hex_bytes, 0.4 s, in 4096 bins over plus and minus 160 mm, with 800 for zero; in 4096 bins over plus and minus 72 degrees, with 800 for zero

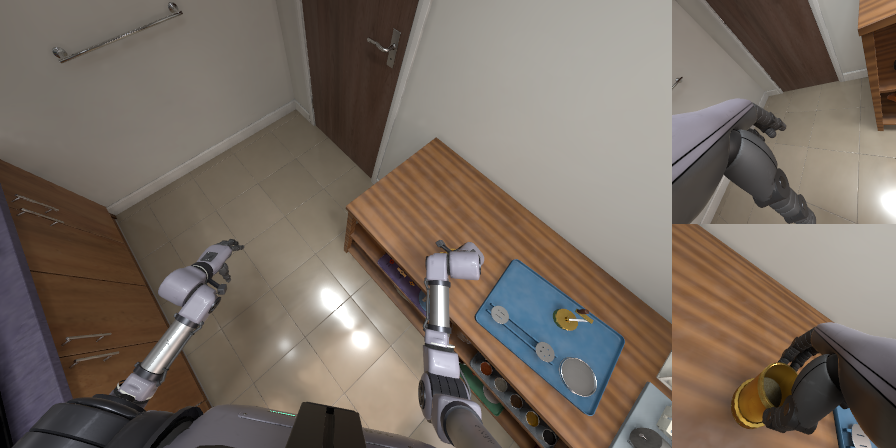R 424 793 183, -1 100 1, 85 0 52, 52, tips 15 12 124, 23 79 125, 5 80 125, -12 43 55, -28 40 51. L -354 771 158, 0 100 0, -16 0 -99, 96, tips 15 12 123, 26 -105 124, 5 -106 125, -16 -106 122, -40 -102 103. Base. Camera 888, 0 93 36, 100 0 0

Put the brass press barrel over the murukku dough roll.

8017FE7FB805809D149B8800800800800800800800800800800800800800800800800800800800800800000800800800800800800800800800800800800800800800800800800
